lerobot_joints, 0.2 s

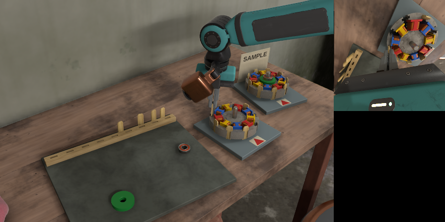R joints 46 1 110 0 69 -110, 473 -419 92, 0 0 -100, -90 43 0, 3. Camera 855 439 710, -22 -79 -57, -96 26 0
{"j1.pos": 45.5, "j2.pos": 1.1, "j3.pos": 110.0, "j4.pos": 0.0, "j5.pos": 68.6, "j6.pos": -109.9, "grip.pos": 2}

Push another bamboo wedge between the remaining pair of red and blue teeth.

{"j1.pos": 45.5, "j2.pos": 1.4, "j3.pos": 110.5, "j4.pos": 0.0, "j5.pos": 67.8, "j6.pos": -109.9, "grip.pos": 0}
